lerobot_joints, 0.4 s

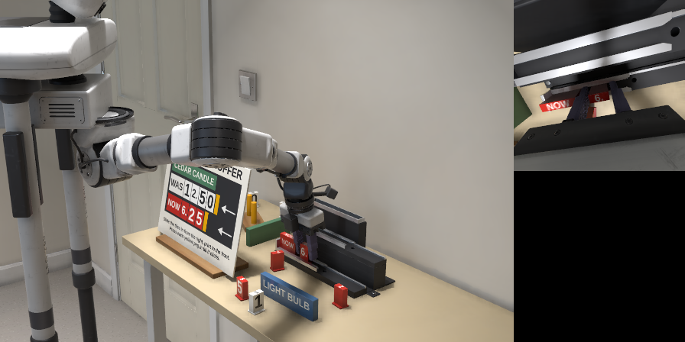R joints 46 109 -108 119 -87 57 33, 689 95 43, 14 11 -98, 62 -78 0, 37. Torso joints 673. Base. Camera 618 -1460 753, -3 95 -31, 100 3 0
{"j1.pos": 45.6, "j2.pos": 108.6, "j3.pos": -108.3, "j4.pos": 119.0, "j5.pos": -87.5, "j6.pos": 57.1, "j7.pos": 33.0, "grip.pos": 34, "t1.pos": 673.0, "forward.pos": 0.0, "left.pos": 0.0, "turn_left.pos": 0.0}

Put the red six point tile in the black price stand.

{"j1.pos": 46.1, "j2.pos": 109.5, "j3.pos": -107.0, "j4.pos": 119.3, "j5.pos": -86.1, "j6.pos": 57.8, "j7.pos": 32.5, "grip.pos": 34, "t1.pos": 673.1, "forward.pos": -0.1, "left.pos": 0.2, "turn_left.pos": 0.0}
